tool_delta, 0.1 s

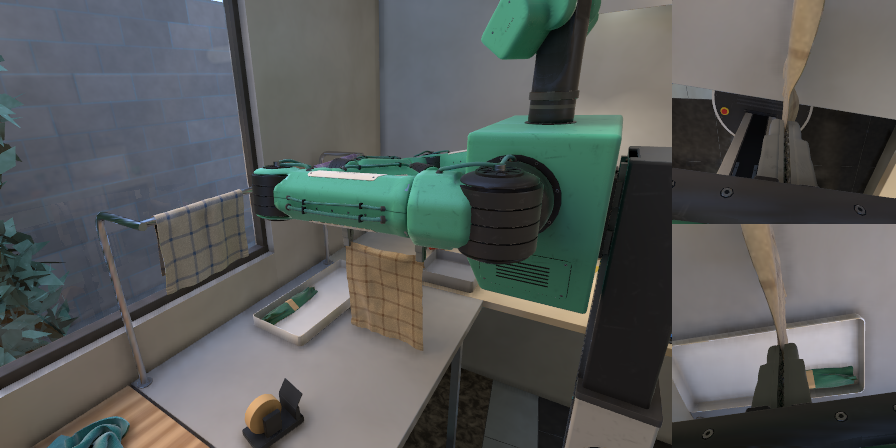R 14 426 1020, 2 100 1, -58 1 -81, 2. L 200 425 891, 0 100 -1, 58 0 81, 2. Base. Camera 730, -2 34 94, 100 5 0

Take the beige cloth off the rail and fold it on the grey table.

R500512510499500499498 L500487510500500500498 B500500500
